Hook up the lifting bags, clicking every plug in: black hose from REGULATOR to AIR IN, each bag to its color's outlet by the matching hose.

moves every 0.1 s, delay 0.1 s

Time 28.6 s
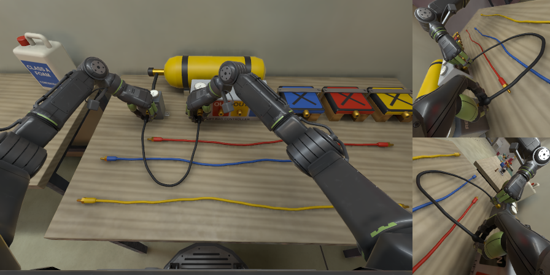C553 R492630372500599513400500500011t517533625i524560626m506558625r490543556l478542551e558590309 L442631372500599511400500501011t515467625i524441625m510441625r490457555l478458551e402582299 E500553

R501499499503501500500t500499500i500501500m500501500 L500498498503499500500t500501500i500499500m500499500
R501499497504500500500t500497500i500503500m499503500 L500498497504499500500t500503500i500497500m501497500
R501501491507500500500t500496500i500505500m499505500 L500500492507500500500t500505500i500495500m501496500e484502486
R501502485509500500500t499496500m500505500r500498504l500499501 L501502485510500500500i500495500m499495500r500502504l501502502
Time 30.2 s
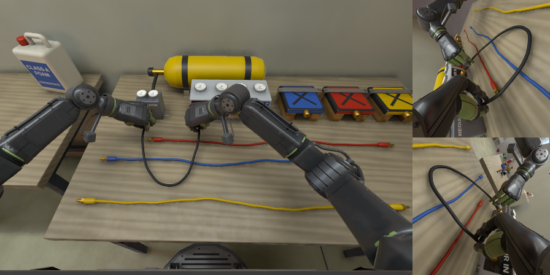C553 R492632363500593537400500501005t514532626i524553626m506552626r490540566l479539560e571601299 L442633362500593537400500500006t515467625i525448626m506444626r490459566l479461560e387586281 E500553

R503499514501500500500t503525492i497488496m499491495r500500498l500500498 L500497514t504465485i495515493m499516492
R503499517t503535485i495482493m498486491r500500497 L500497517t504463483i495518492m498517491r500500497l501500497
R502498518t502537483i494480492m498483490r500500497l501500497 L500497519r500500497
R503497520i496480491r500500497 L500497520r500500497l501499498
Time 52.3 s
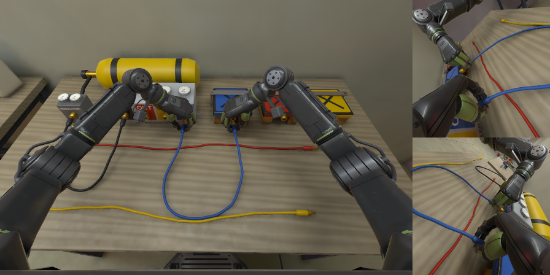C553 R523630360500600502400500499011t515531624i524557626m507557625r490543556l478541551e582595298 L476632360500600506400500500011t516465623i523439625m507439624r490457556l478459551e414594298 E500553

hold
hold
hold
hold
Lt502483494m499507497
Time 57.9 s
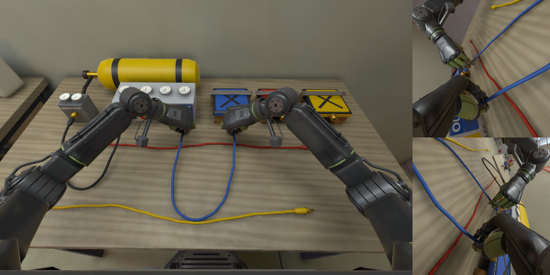C553 R522632360500593536400501499005t518533625i525553626m507552626r490540565l479539559e591602290 L477633360500593536400499501002t517463625i524448626m507445626r490460564l478461558e406600291 E500553

R501498521r500500497 L499497521r500500497l501499498
R501498520r500500497l501500498 Ll501499498
Rt501535484i495480491r500500497l500500498 L497499515r500500497l500499498
Rr500500497l500500498 Ll500500498
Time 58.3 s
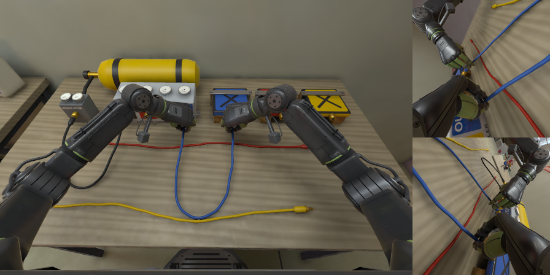C553 R522631363500593536400501499004t519534625i524554626m507553626r490540561l479539556e589601293 L477633363500593536400499501000t520461624i525447626m507445626r490460561l479460555e408599295 E500553

Rl500500498 L497499515r500499497l500500498
R501499514r500501497l500501498 L497499514l500499498
R501500510l500501498 L497499510r500499498l500499498
R501500505l500501498 L497500505r500499498
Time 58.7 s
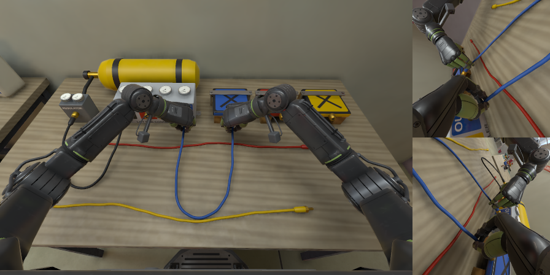C553 R522631363500593536400501499004t519534625i524554627m507553626r490541558l479540553e589601293 L477633363500593536400499501000t520461624i525447626m507445626r490459558l478459552e408599295 E500553

R501500499r500501499 L497500500l500499499
R501500495t501534484 L497500496t500470485i495517492m498517491
R501500496t499524490i498488495m498492494r500500501l500500501 L498500497t499480491i497509495m499509494r500500501l501501501
R500500498t498505497i500505499m499506498r500499504l501499505 Lt497500498i500494499m500494499r500501506l501502505
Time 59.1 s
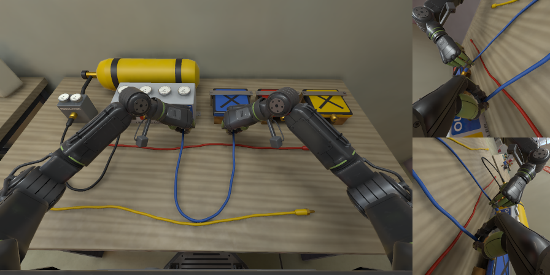C553 R522631359500593538400500500004t518534625i524554626m507553626r490542557l478541552e591602287 L477633359500593537400499501000t519461624i522446626m508446626r490458556l478458551e406600289 E500553

Rt497491499i500515499m500516499r500499508l500499504 L498499499t496514500i502485499m499485500
R499498498t496488500i500517499m500517500l501498504 L499497499t496517501i501483500m500487500
R499494499t497487501i500513500l501498503 L500494499t498516501i500488500m499489500r500500502l500500502
R500489500t499494501i500505500m500504501r500500502l501499503 L500489499t499507501i500496500m499496500r500500502
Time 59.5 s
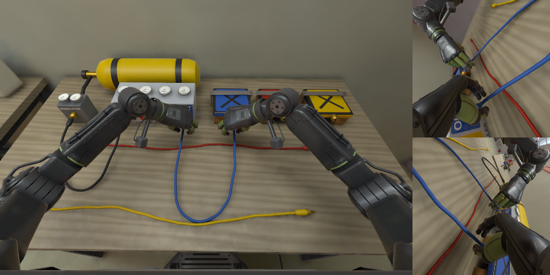C553 R523631358500593537400501499028t516526624i524568625m506569625r490540564l479539557e592602287 L477633359500593537400499500027t515474624i524431625m507432625r490459562l479460556e405600289 E500553

R502476501503501500500t500499500 L500475500502500500500t500501500r500500502l500500502
R503463502505500500500l500501501 L500462501505500500500r500500502
R503457502506500500500 L500457502506500500500r500500502
R502460502505500500500 L500460502506500500500l500500501
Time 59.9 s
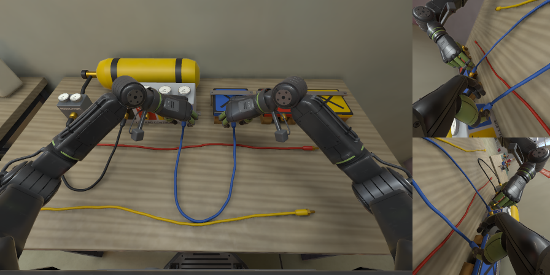C553 R523619359500591542400501500033t515523624i524571625m506571625r490540566l479539559e593599289 L477621359500591542400499500033t515477624i524429625m506429625r490459565l478460558e404597291 E500553

R501475501503500500500i500499500 L500475501
R500490500 L500491499l500501501
L500498499
hold
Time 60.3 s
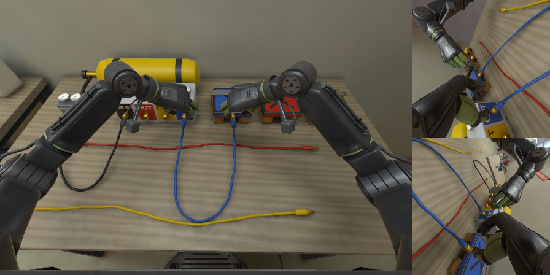C553 R524611360500589545400500500032t515523624i524570625m506571625r490540566l479539559e594595291 L477613360499589545400499500033t515477624i524429625m506429625r490459566l478461559e404593293 E500553

Ll501500500
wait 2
R506499498500508500500 L497498498500492500500
R512499497501516500500 L494498497500484499500
R518499495501519500500 L491498496501481499500
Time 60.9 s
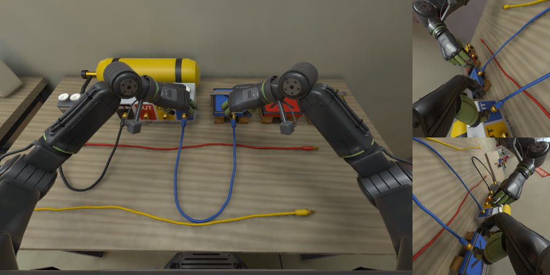C553 R526611360504589545400501508032t515523624i524570625m506571625r490540566l479539559e595596290 L476612360496589545400499492033t515477624i524429625m506429625r490459566l479461559e403593292 E500553

R521499494500519501500 L488498496501481500500
R526500494500519501500 L485499495500481500500
R530501494500519500500e512505484 L483501495500481500500
R533502494500519500500 L481503495500481500500
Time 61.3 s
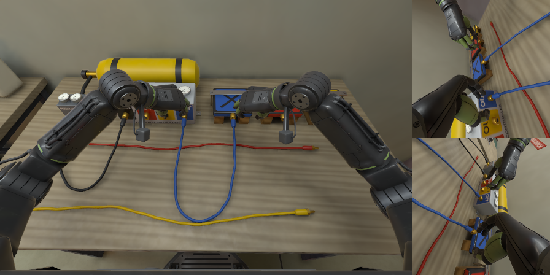C553 R536611358516589543407500536032t515523624i524570625m506571625r490540566l479539559e600597285 L470612358484589542407500464033t515477624i524429625m506429625r490459566l479461559e401595289 E500553

R535503493500519500500 L480503494500481500500
R537504493500519499500 L479503494500481500500
R539505492500519499500 L478504494500481500500
R539506492500519500500 L478506494500481500500
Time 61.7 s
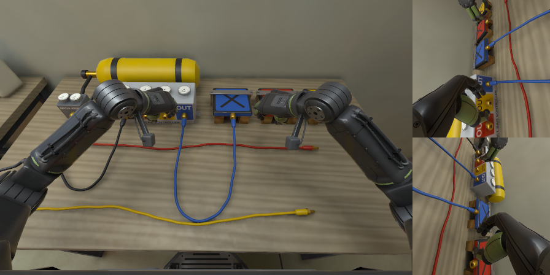C553 R552613355528589536420500561032t515523624i524570625m506571625r490540566l479539559e606598276 L461614356473589536421500439033t515477624i524429625m506429625r490459566l479461559e399598285 E500553

R539506492500519500500 L478506494500482500500
R539506493500519500500 L478507494500482500500
R537507493500519499500 L478507494500481500500
R535508494500519499500 L479507495500481500500
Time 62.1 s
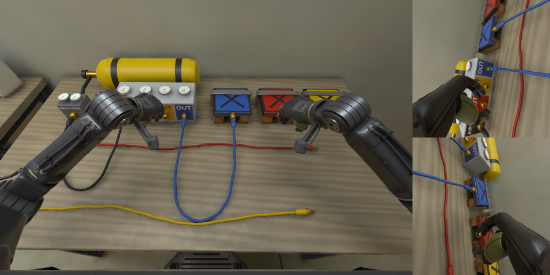C553 R570616352536589527441500581032t515523624i524570625m506571625r490540566l479539559e613596267 L451617354464589527440500420033t515477624i524429625m506429625r490459566l479461559e397600281 E500553

R534508494500519500500 L480508496500481501500
R531508495500519500500 L482509496500481501500
R527509495500519499500 L485509496500481500500
R522509496501519499500 L487509497500481500500
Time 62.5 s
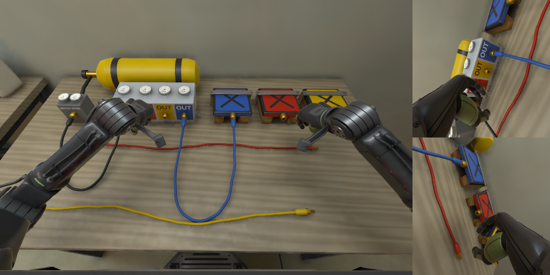C553 R584620349542589515466500594032t515523624i524570625m506571625r490540566l479539559e615596261 L442621352457589516466500406033t515477624i524429625m506429625r490459566l479461559e397603279 E500553

R518509497501519500500 L489510498500482500500
R513509498500519500500 L492510498500482500500
R508508499500518500500 L495509499500482500500
R503505500500511499500 L498505499500489500500
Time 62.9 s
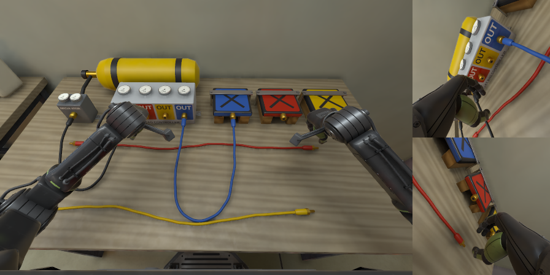C553 R592625348545589503494500600032t515523624i524570625m506571625r490540566l479539559e613600261 L438625351455589503493500400033t515477624i524429625m506429625r490459566l479461559e402606279 E500553

R500501499500504499500
L499499499
hold
hold
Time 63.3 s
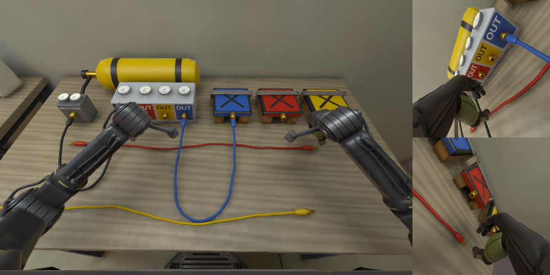C553 R592626348545589500501500600032t515523624i524570625m506571625r490540566l479539559e611602262 L438626350455589500499500400033t515477624i524429625m506429625r490459566l479461559e404607280 E500553

hold
hold
hold
R499499500
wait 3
R499507499500501508500
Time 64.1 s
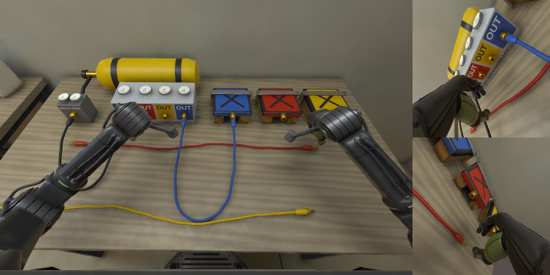C553 R592626348546589500501500600032t515523624i524570625m506571625r490540566l479539559e611602262 L438626350455589500499500400033t515477624i524429625m506429625r490459566l479461559e404607280 E500553

R499515499500501516500
R499518498500501518500
R499518499501501518500
R499520499501502519500
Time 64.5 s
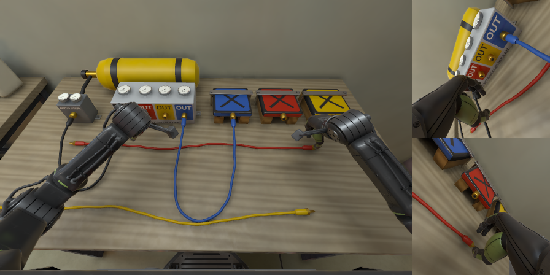C553 R591632348525597499502500600032t515523624i524570625m506571625r490540566l479539559e611603258 L438626350455589500499500400033t515477624i524429625m506429625r490459566l479461559e404607280 E500553

R500521499500502518500
R500518499500501511500
R499514499
R499507499
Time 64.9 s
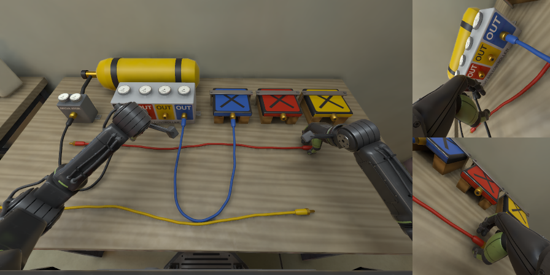C553 R590641348505600500504500600032t515523624i524570625m506571625r490540566l479539559e611605253 L438626350455589500499500400033t515477624i524429625m506429625r490459566l479461559e404607280 E500553

hold
R499502498i500501500
hold
Rt500504501i500496501m500495500
R500501498i500497501
R501500497t500505500i500495500m500495500
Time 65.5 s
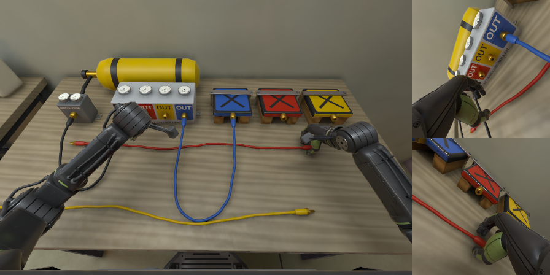C553 R590642349505600500505499600031t515523624i524569625m506569625r490540566l479539559e610606253 L438626351455589500499500400033t515477624i524429625m506429625r490459566l479461559e405607280 E500553

Rt500507500i500492500m500495500
Rm500495500
Rt500505500i500493500m500494500
Rt500506500i500491499m500494500
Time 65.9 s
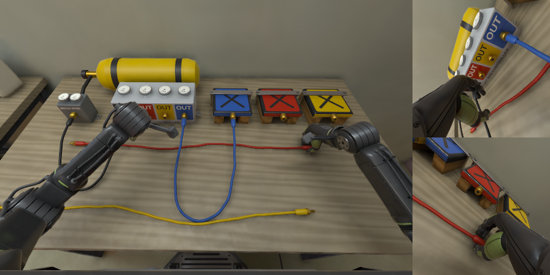C553 R591642348505600500505499600017t515530625i524564626m506562626r490540566l479539559e611605252 L438626351455589500499500400033t515477624i524429625m506429625r490459566l479461559e404607280 E500553

Rt500501499i500491499m500499499
Rt500505498i499496498m500497498
Rt501514495i498494497m500494497r500500498l500500499
Rt502522493i498492497m499491497r500500497l500500497
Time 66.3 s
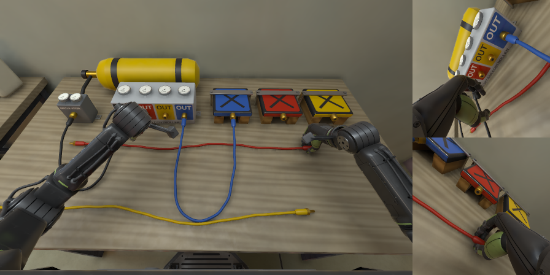C553 R591642348505600500505499600014t515530625i525558626m506560625r490540566l479539559e611605252 L438626351455589500499500400033t515477624i524429625m506429625r490459566l479461559e404607280 E500553

R500500498500499500500t503523492i498490496m499490496
Ri498489496r500500497l501501497
Rr500500497
R503499499l501501498
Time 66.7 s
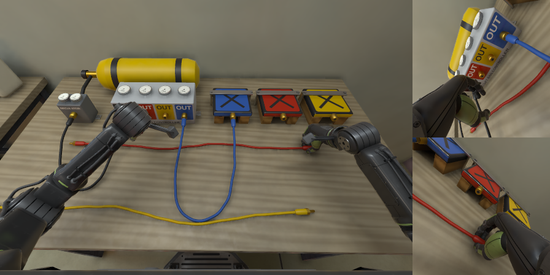C553 R591642348504600501504499600011t515533624i524559626m506559625r491540562l479539556e611605252 L438626351455589500499500400033t515477624i524429625m506429625r490459566l479461559e404607280 E500553

R517493498499500499500r500500497l500500498
R533487496
R542487496r499501497l500500498
R545491496e512485491
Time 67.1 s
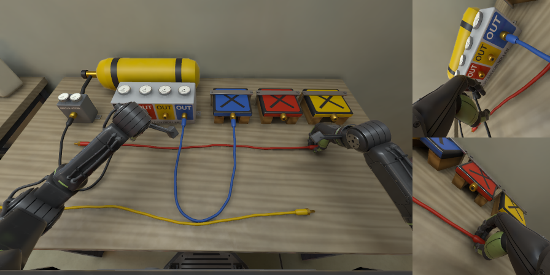C553 R598639347505600500504500600011t515533624i525559626m506559625r491540559l479540553e614602250 L438626350455589500499500400033t515477624i524429625m506429625r490459566l479461559e405607280 E500553

R545494496
R545496496r500501499l500501499
R545496497
R544497497
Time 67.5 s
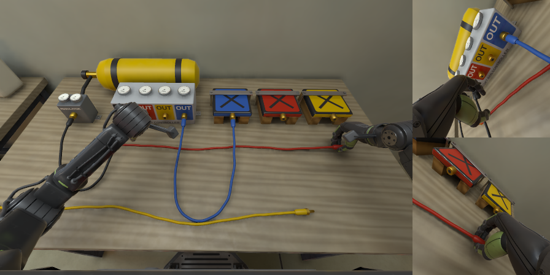C553 R617637346505600500504500600011t515533624i525559626m506559625r490541557l479540552e619595247 L438627351455589500499500400033t515477624i524429625m506429625r490459566l479461559e404607280 E500553

R544498496r500501499l500501499
R545498496
R544498496
R541498497 L499499499
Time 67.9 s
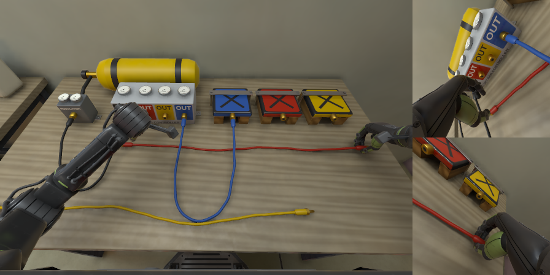C553 R637637345505600500504500600011t515533624i525559626m506559625r490542556l478542551e622590247 L437627351455589500499500400033t515477624i524429625m506429625r490459566l479461559e404607280 E500553

R525498498
hold
R499499498
hold
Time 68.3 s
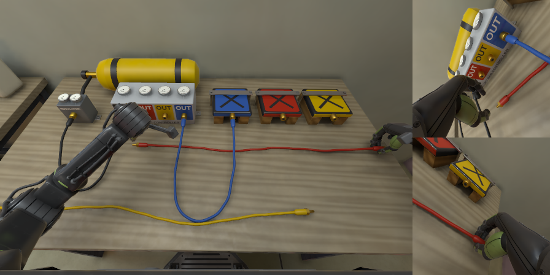C553 R649637344505600500504500600011t515533624i525559626m506559625r490542556l478542551e622589249 L437627350455589500499500400033t515477624i524429625m506429625r490459566l479461559e404607280 E500553

hold
hold
L500508499500500492500
L501516498500501485500
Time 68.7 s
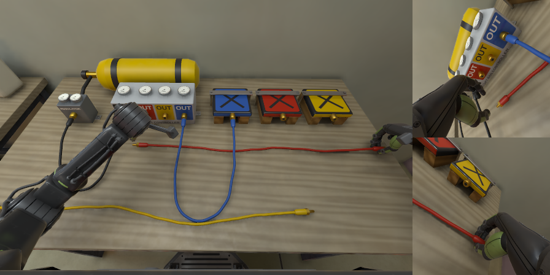C553 R649637344505600500504500600011t515533624i525559626m506559625r490542556l478542551e623589249 L438627351456590500499500400033t515477624i524429625m506429625r490459566l479461559e404607280 E500553

L500519498500501482500
L500519498500501481500
L499520498500502481500
L499521499500502482500
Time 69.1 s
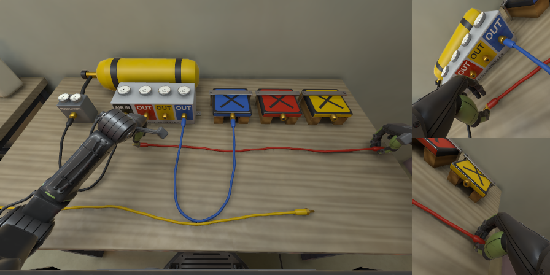C553 R649637344505600500504500600011t515533624i525559626m506559625r490542556l478542551e623589249 L439636350481598500497500400033t515477624i524429625m506429625r490459566l479461559e401610272 E500553

L499519499500501489500
L499515499500500496500
L499508499
hold
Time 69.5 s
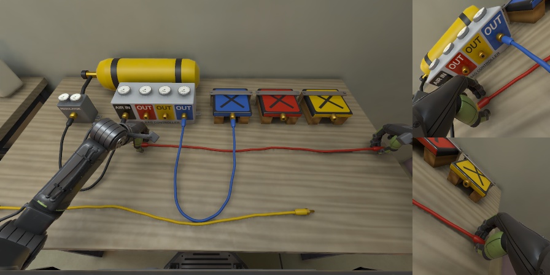C553 R649637344505600500504500600011t515533624i525559626m506559625r490542556l478542551e623589249 L440643350495600500496500400033t515477624i524430625m506429625r490459566l479461559e399612265 E500553

Lt501497500i500501500m500502500
Lt501493499i500503500m500504499r500500498l500500498
Lt501490498i499504499m500505498r500500497
R499498500 L499500500t502484496i499507498m500507497l501500497
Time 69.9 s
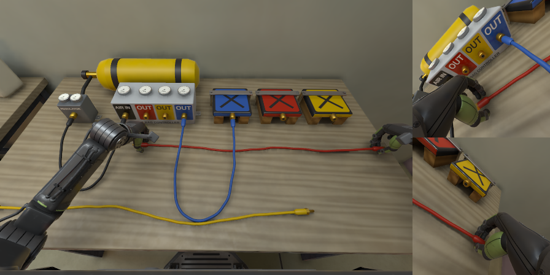C553 R649637344505600500504500600011t515533624i525559626m506559625r490542556l478542551e623589249 L440643350495600500496500400028t515474624i524431625m506432625r490459565l479461558e399612265 E500553

Lt502484496i499509498m500507498r500500497
Lt501488497m500506499r500500497l501500498
Li500506499m500506499l500500498
Lt500490497i499507499m500507498r500500497l500500498
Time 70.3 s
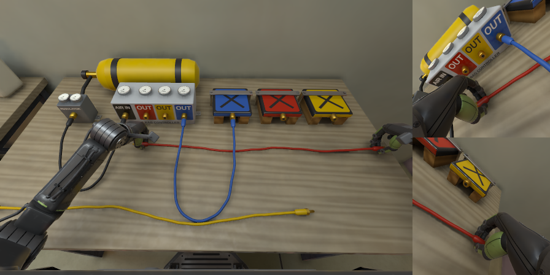C553 R649637344505600500504500600011t515533624i525559626m506559625r490542556l478542551e623589249 L440643350495600500496500400012t516464622i523436624m506436624r490460561l479461556e399612265 E500553

Lt501489497m500507498l500500498
L499499499t501488496i499507498m500507498r500499497l500499498
Lt501487496i500508498m500508498l500499498
Lr499499498
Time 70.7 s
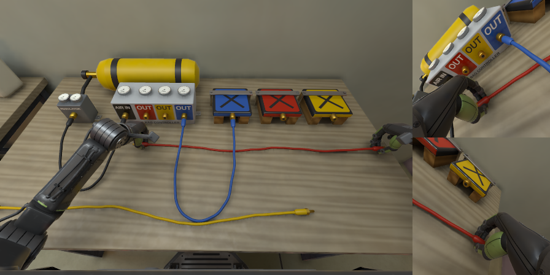C553 R649637344505600500504500600011t515533624i525559626m506559625r490542556l478542551e623589249 L440643350495600500496500400012t516464622i523437624m506438624r491459558l479460553e399612265 E500553

Li499508498r499499499l500499499
hold
hold
L499493499t501486495r500499499l500499499
R498496499500499499500 L500485499500501501500
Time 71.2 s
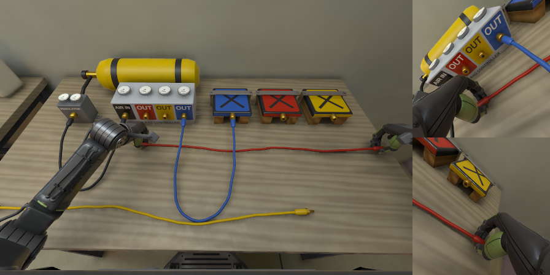C553 R649637344505600500504500600011t515533624i525559626m506559625r490542556l478542551e623589249 L440643350495600500496500400012t516465623i523438625m507438624r490458557l478459552e399612265 E500553

R493488499500496493500 L500476499501504507500t501485495i499508498m499509497r500499499
R487478499500493487500 L501471499501507513500
R482473500501490485500 L502469500502509515500
R479473501501487486500 L502470500502511514500
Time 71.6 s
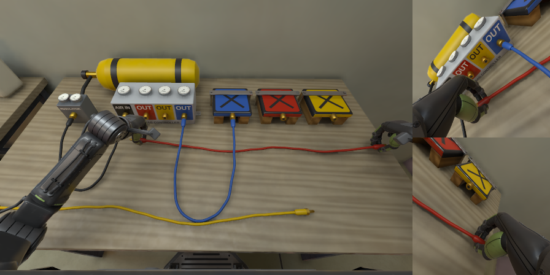C553 R646632344515599501498500600011t515533624i525559626m506559625r490542556l478542551e624586247 L440634350485599502491500400011t516465623i523438625m506439625r490457556l478458551e398610269 E500553

R476474501501485489500 L501472500502514511500
R474474502501483492500 L500473501502517508500
R472476503501481495500 L500475502502518505500
R472478504502481496500 L500478502501518504500
